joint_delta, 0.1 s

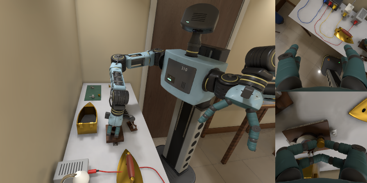R joints 84 15 -100 85 78 -80 15, 487 -18 37, 11 -7 -99, 53 85 0, 10, tips 19 -14 107, 19 12 107, -19 4 106, -19 -4 106. L joints 70 121 -33 140 -68 86 -46, 316 377 317, 42 8 -90, 27 -96 4, 112, tips 19 66 131, 19 -66 131, -19 -66 131, -19 66 131. Torso joints 663. Base. Camera 720 496 583, -51 -73 -46, -84 53 10

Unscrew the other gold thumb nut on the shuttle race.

R505512495515505553130490t500518483i500475471m500478473r500522473 L501502498502500498500500 T501 B500500500
